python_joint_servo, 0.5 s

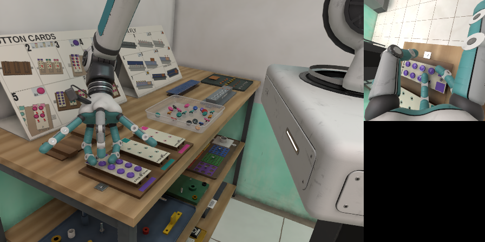R joints 27 58 92 30 71 20, 488 -85 57, -27 66 -70, 27 -64 -72, 55, tips 0 -35 146, 112 -37 129, 20 30 145, -20 30 145, -113 -37 129. Torso joints 780. Base. Camera 264 410 393, 9 -91 -41, -99 -13 8
arm.servo_j([0.471, 1.007, 1.608, 0.519, 1.236, 0.350])
arm.gripper.move(0.055)
arm.move_thumb(0.000, -0.035, 0.146)
arm.move_index(0.112, -0.037, 0.129)
arm.move_middle(0.020, 0.030, 0.145)
arm.move_ring(-0.020, 0.030, 0.145)
arm.move_little(-0.113, -0.037, 0.129)
torso.move(0.780)
base.move(0.000, 0.000, 0.000)

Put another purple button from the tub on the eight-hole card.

arm.servo_j([0.469, 0.965, 1.636, 0.517, 1.243, 0.359])
arm.gripper.move(0.062)
arm.move_index(0.113, -0.037, 0.130)
arm.move_middle(0.022, 0.031, 0.147)
arm.move_ring(-0.023, 0.032, 0.147)
